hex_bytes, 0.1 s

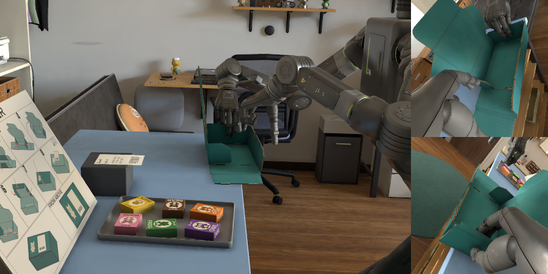R 94 438 1597, -1 99 -10, -2 -10 -99, 5, tips 14 37 123, 23 57 124, 7 58 124, -10 44 55, -22 42 51. L 149 358 1302, -5 100 6, 68 8 -73, 96, tips 15 12 123, 23 -106 124, 7 -106 125, -10 -40 67, -21 -39 60. Base. Camera 1341, 1 27 96, 100 -3 0

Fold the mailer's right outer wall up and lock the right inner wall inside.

7FD7FD80B86F80180CFFF800800800800800800800800800800800800800800800800800800800800800000800800800800800800800800800800800800800800800800800800
